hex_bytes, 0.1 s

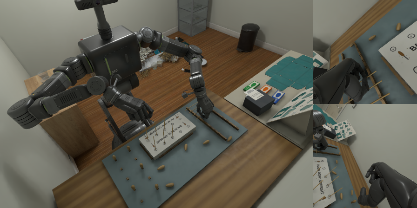R -113 581 464, 24 94 -23, 93 -29 -22, 19, tips 16 23 106, 17 70 107, 6 44 74, -10 40 66, -21 39 59. L 181 851 689, -10 98 14, -58 -18 79, 0, tips 17 -40 105, 19 -52 108, 6 -44 69, -10 -40 62, -21 -40 56. Base. Camera 878, -7 72 69, 100 10 0

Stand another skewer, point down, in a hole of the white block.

800800800800800800CBE80080080080080080080080080080080080080080080081B80979381286E805FFF8008008008008008008017FF7E88008008007FD8017F0800800800
